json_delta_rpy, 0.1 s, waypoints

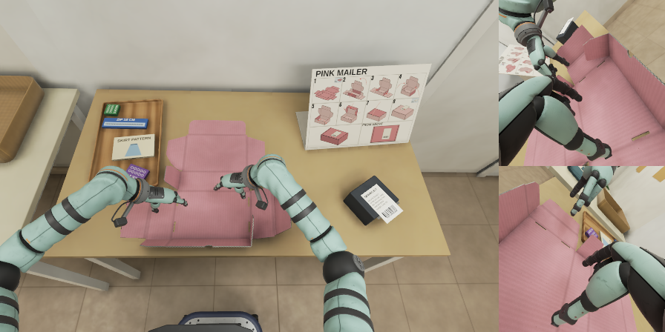R 532 -56 108, 2 9 -100, 25 96 10, 53, tips 13 -6 104, 13 84 105, 5 36 63. L 476 111 125, 2 -4 -100, -22 97 -5, 50, tips 13 4 104, 13 -80 105, 5 -36 62. Base. Camera 178 -86 897, 49 -4 -87, -1 -100 4

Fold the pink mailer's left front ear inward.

{"right": {"position": {"x": 3.6, "y": 60.9, "z": -70.5}, "rotation": {"roll": -1.7, "pitch": 0.1, "yaw": 1.9}, "grip": 0.68, "thumb": {"thumb_x": -0.6, "thumb_y": -1.4, "thumb_z": 0.1}, "index": {"index_x": 0.0, "index_y": 0.1, "index_z": 0.1}, "middle": {"middle_x": 0.0, "middle_y": 0.1, "middle_z": -0.6}}, "left": {"position": {"x": -49.4, "y": 38.9, "z": -9.1}, "rotation": {"roll": -5.3, "pitch": -1.6, "yaw": 24.8}, "grip": 0.35, "thumb": {"thumb_x": 0.1, "thumb_y": -15.6, "thumb_z": -13.5}, "index": {"index_x": 0.0, "index_y": 11.7, "index_z": -13.0}, "middle": {"middle_x": 0.0, "middle_y": -0.1, "middle_z": -0.3}}, "base": {"forward": 0.0, "left": -0.6, "turn_left": 0.0}}
